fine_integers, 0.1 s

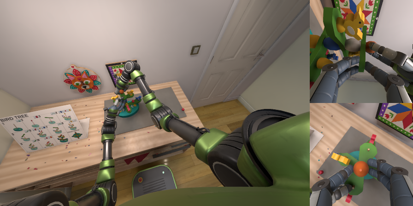R 695 85 270, 33 26 -91, 64 -77 1, 28, tips 0 -24 145, 12 21 146, -12 22 146. L 637 89 241, 82 -57 0, 0 0 100, 5, tips 0 12 144, 12 -10 146, -12 -10 146. Base. Camera 107 -19 842, 58 -16 -80, -26 -97 0
69473,8468,27031,-27622,-10010,-6210,2844,0,-2410,14529,1152,2117,14620,-1151,2170,14626,63692,8862,24118,14379,7494,7467,525,0,1219,14417,1151,-1005,14584,-1151,-1028,14572,0,0,0

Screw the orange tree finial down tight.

69427,8459,27122,-28280,-8580,-6218,983,0,-1610,14229,1151,1517,14420,-1151,1604,14526,63692,8889,24098,14379,7513,7470,0,0,-1399,13085,1151,1468,13193,-1151,1553,13086,-1,-7,-4
